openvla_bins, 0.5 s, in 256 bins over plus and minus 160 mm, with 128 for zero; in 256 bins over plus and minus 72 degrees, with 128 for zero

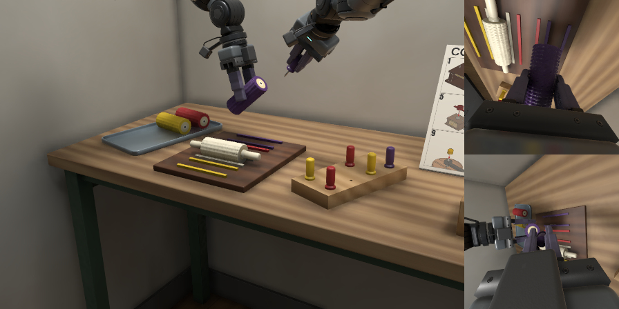R 152 -216 1183, -27 42 86, 68 72 -14, 16. L 37 -153 1285, 24 96 11, 59 -24 77, 46. Base. Camera 459, -3 -94 -35

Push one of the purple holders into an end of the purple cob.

117 127 143 131 126 132 1 147 127 119 123 128 123 99 128 128 128
